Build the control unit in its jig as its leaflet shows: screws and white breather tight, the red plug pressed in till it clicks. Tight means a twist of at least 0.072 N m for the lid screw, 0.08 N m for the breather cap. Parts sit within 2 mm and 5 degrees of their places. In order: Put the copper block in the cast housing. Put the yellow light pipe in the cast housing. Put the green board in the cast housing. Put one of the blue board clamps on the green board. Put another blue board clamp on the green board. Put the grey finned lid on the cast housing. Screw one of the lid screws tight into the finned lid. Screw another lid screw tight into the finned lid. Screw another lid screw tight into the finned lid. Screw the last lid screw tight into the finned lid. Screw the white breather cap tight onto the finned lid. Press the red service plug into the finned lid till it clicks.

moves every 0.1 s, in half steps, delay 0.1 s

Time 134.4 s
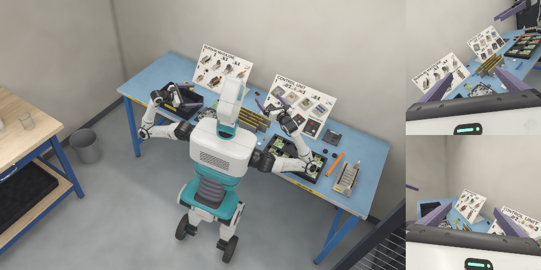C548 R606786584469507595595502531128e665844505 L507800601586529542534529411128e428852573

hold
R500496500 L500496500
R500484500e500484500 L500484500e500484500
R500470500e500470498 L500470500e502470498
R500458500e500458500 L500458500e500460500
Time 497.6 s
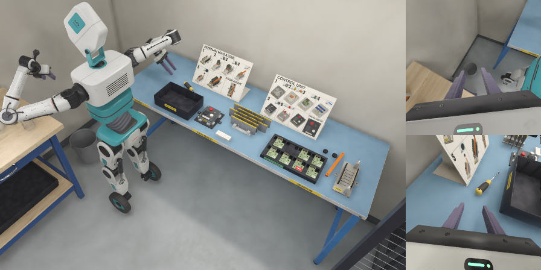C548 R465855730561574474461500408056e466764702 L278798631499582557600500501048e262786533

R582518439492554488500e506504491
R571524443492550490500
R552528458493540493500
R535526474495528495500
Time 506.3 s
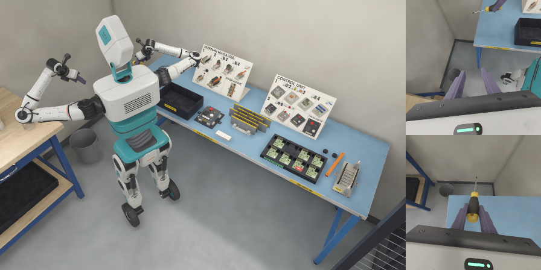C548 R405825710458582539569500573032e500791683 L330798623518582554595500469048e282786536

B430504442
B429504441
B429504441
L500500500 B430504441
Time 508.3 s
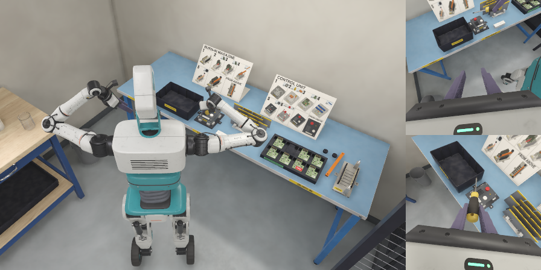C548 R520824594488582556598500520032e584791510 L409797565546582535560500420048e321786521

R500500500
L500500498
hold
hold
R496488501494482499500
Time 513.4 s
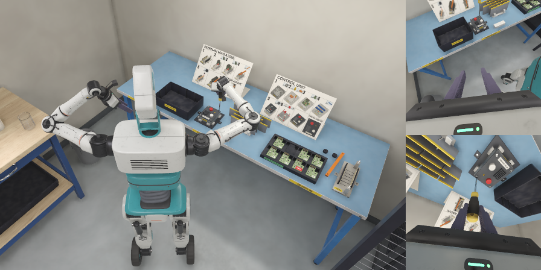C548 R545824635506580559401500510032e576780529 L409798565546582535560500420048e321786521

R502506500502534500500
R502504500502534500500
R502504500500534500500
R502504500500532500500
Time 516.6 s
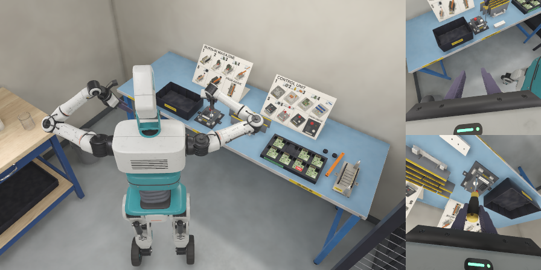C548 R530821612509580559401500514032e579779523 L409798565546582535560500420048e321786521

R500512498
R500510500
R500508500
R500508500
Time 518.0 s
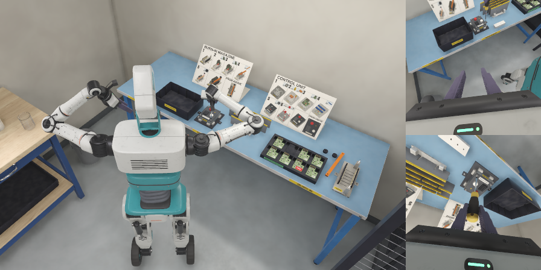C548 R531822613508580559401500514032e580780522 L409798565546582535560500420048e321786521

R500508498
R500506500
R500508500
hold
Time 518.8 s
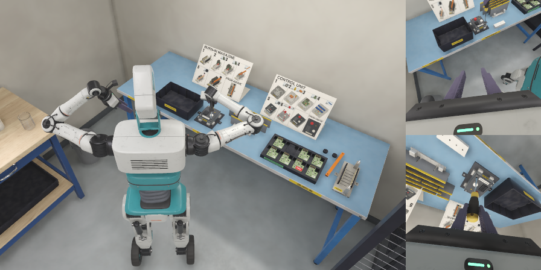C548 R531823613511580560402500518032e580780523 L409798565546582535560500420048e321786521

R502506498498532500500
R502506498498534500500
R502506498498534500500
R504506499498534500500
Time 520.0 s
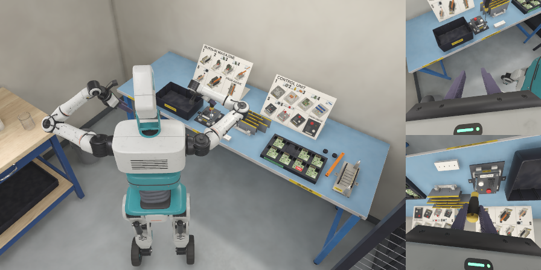C548 R531824612546580539436499577032e563777545 L409798565546582535560500420048e321786521

hold
hold
hold
R502504498498490502500
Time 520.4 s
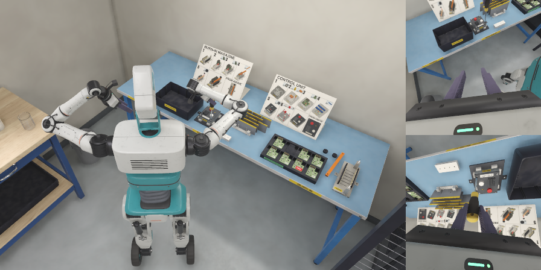C548 R531824612548580537439499579032e562777546 L409797565546582535560500420048e321786521

R502502498498480502500
R502500498498486500500
R500498500
R500492500
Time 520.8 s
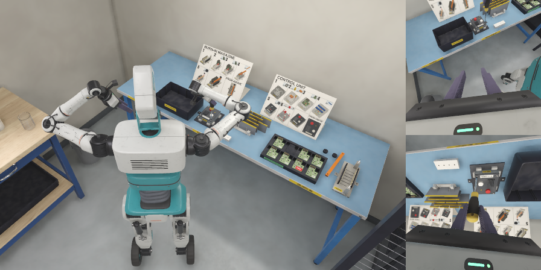C548 R532824612543580542432499573032e565777543 L409798565546582535560500420048e321786521

R500486498
R500482498500498500500
R498480502
R493482505500492500500e503488496
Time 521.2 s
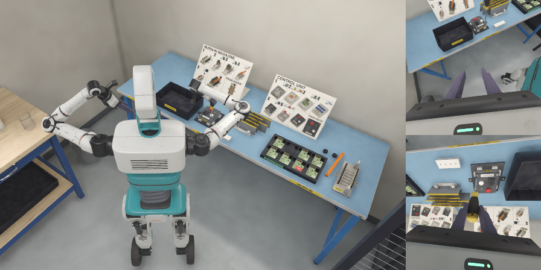C548 R532821612543580541432500573032e565776543 L409798565546582535560500420048e321786521

R484484511500480500500e505486493
R472488520500464500500
R463494528500452500500
R456496533500442500500
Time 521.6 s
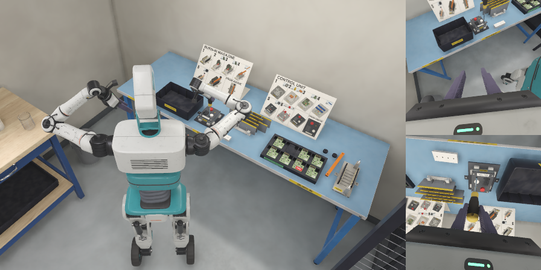C548 R527818615534580549418500558032e566774542 L409798565546582535560500420048e321786521

R449500536500436500500
R451500534502440500500
R456500529502446500500
R468500521500460500500
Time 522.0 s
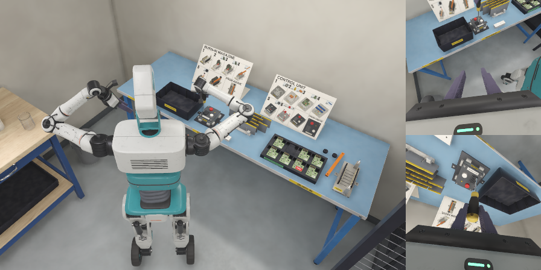C548 R516818623510580559401500516032e569775539 L409798565546582535560500420048e321786521

R482502513500474500500
R491506507
R498512502
R500510500500500500500
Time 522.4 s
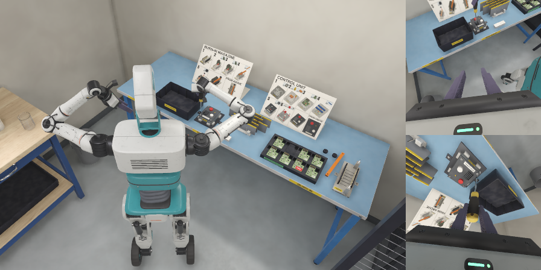C548 R513819625500580560400500499032e570777538 L409798565546582535560500420048e321786521

hold
hold
R500504498
R498512500
R498514500
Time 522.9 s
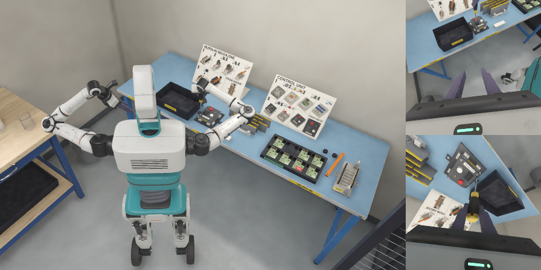C548 R513820625500580560400500499032e570777537 L409798565546582535560500420048e321786521

R500512500
R500510498
R500508498
R500506500
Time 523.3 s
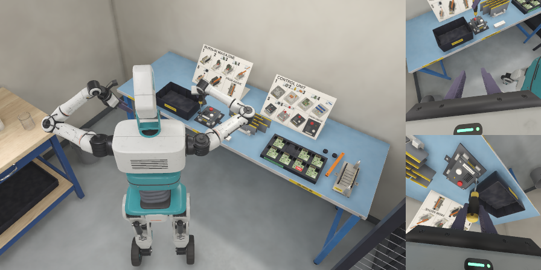C548 R512823625499580560400500499032e570778537 L409798565546582535560500420048e321786521

R500506500
hold
hold
hold
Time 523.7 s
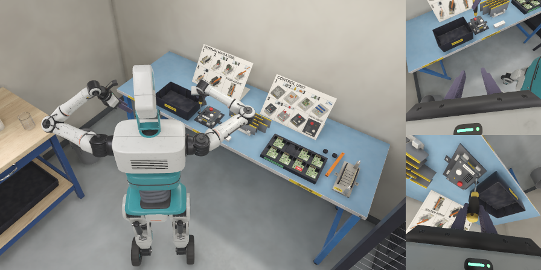C548 R513823625500580560400500499032e570779537 L409798565546582535560500420048e321786521

R500506500500508502500
R502506500500518502500
R500506500500524502500
R500506502500530500500
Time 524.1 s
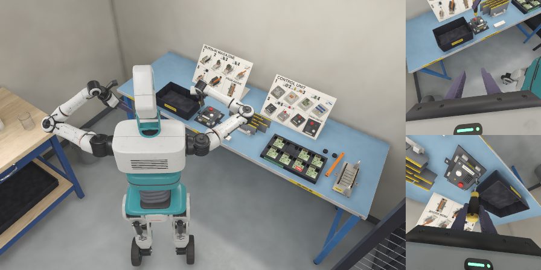C548 R513823625505580560400500508032e569778539 L409798565546582535560500420048e321786521

R500506500500534500500
R502506500500534502500
R502506500500532502500
R502506500500532502500
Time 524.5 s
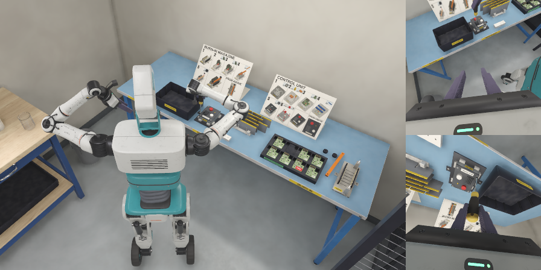C548 R513824625519580557405500532032e563777545 L409798565546582535560500420048e321786521

R500506500500534502500
R500504500500534502500
R500504498500532502500
R500504498500532502500e466492522
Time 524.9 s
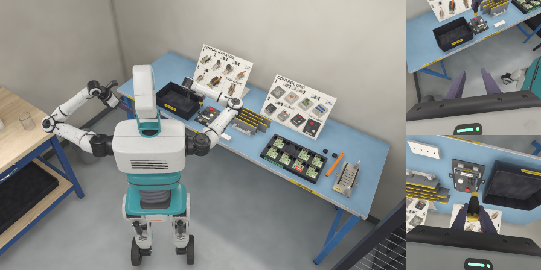C548 R513824625533580550416500555032e556777551 L409798565546582535560500420048e321786521

R500504500500528502500
R500504500500522502500
R500504500500514502500
hold
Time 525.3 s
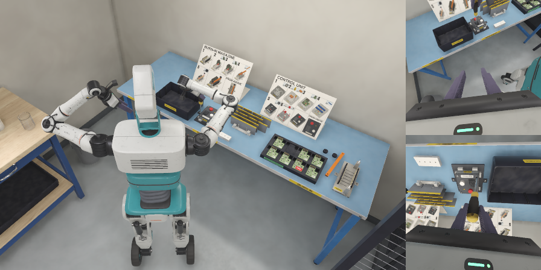C548 R513824625541580544427500569032e549775555 L409798565546582535560500420048e321786521

hold
R500502500500490502500
R500500500500480502500
hold
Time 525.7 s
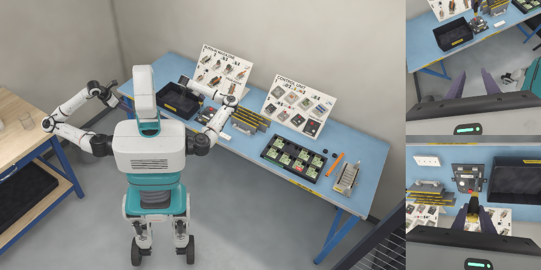C548 R513824625539580546424500565032e550775555 L409798565546582535560500420048e321786521

R498496500500496500500
R498492502
R500486500
R500482500
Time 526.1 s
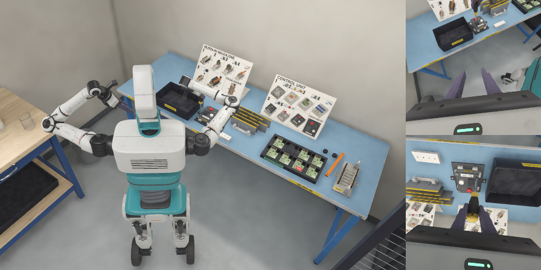C548 R513823625537580547422500562032e552775554 L409798565546582535560500420048e321786521

R504480503500496500500
R514480523500484500500
R529482546500470500500
R547490571500454500500
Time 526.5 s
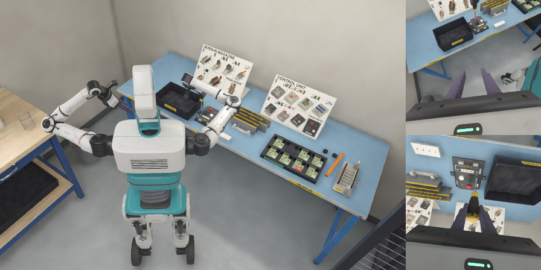C548 R515819628533580550417500555032e553774552 L409798565546582535560500420048e321786521

R556496587500442500500
R549500578502446500500
R537500557502460500500
R519506530502480500500
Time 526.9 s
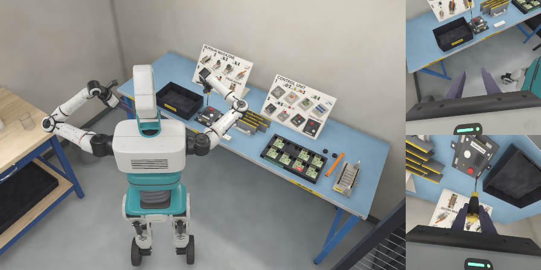C548 R526818645512581558402500520032e562776546 L409798565546582535560500420048e321786521

R505512509
hold
hold
hold
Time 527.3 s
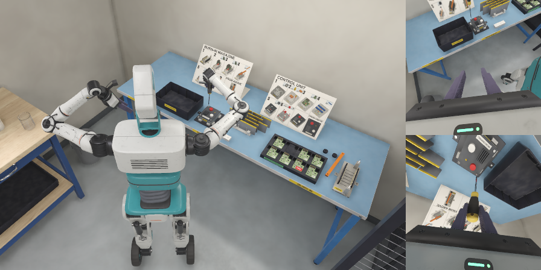C548 R528820647508580559401499515032e563777545 L409798565546582535560500420048e321786521

R500508500500500498500
R502516502
R502516502
R502512500
R500508498
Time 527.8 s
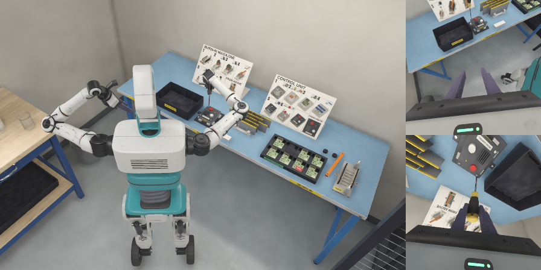C548 R528822648509580559401500515032e563778545 L409798565546582535560500420048e321786521

R500508500
R500508500
R500508500
R500508502500500500500
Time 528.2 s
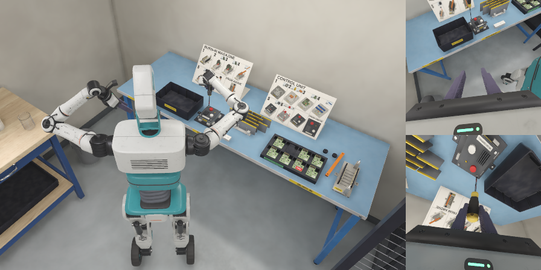C548 R528823647509580559401500515032e563779545 L409797565546582535560500420048e321786521

hold
hold
R502508500500508500500
R502508500500518500500
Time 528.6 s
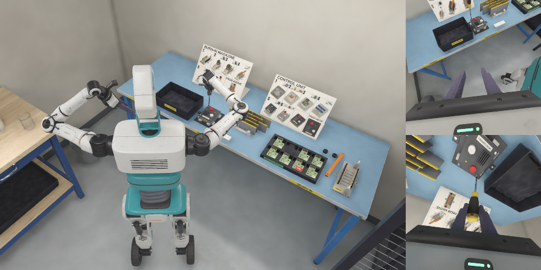C548 R528823647509580559401500515032e563779545 L409798565546582535560500420048e321786521

R502508500500526500500
R502508500500530500500
R502508500500532500500
R502508500500534500500
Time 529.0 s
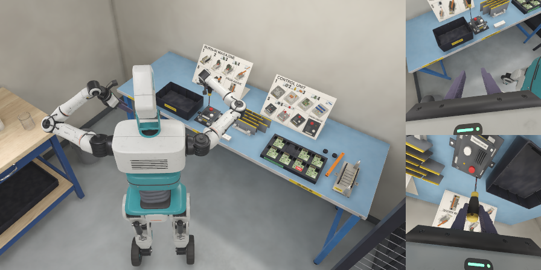C548 R528823647520580557405501532032e559778549 L409798565546582535560500420048e321786521

R502508500500534500500
R502508500500534500500
R502508500500534502500
R502506500500532502500
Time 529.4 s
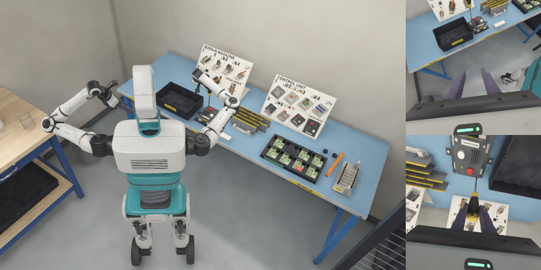C548 R528824647534580550417501555032e551777554 L409798565546582535560500420048e321786521

R502506498500532500500
R500506498500532500500
R500506498500530500500
R502506500500524502500
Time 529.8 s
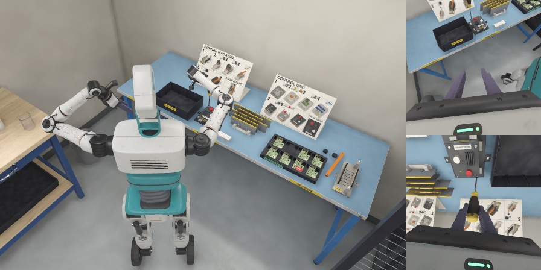C548 R528824647546580539434501575032e540776560 L409798565546582535560500420048e321786521

R502506500500514502500
hold
hold
hold
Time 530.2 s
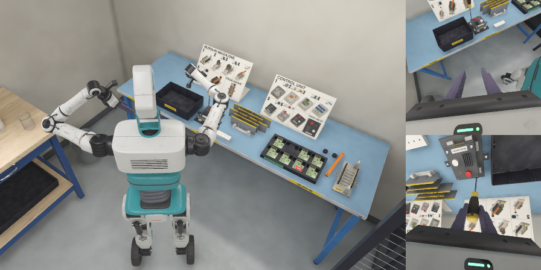C548 R528824647548580536440501580032e538776561 L409797565546582535560500420048e321786521

R500504500500490500500
R500504500500482502500
R500500500500486502500
R500498500
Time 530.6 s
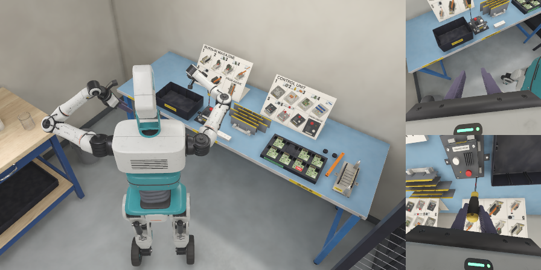C548 R529824647545580540433500574032e542776559 L409797565546582535560500420048e321786521

R500494502
R500488500
R500482500
R500480500
